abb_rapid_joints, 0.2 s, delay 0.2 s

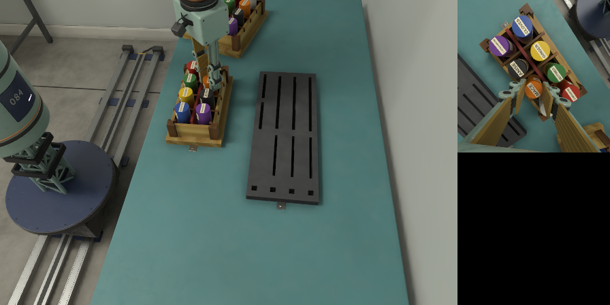R joints -3 41 108 0 31 -42, 769 42 87, 0 0 -100, -72 70 0, 37. Torso joints 155. Camera 968 -684 775, -13 56 -82, 99 14 -5
MoveAbsJ [-3.3,41.0,108.0,-0.4,31.1,-42.2], vmax, fine, tool0;
g_MoveTo 37.3;
Set_torso [155.5];

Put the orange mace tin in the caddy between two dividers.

MoveAbsJ [-3.3,41.1,108.1,-0.4,31.0,-42.2], vmax, fine, tool0;
g_MoveTo 52.1;
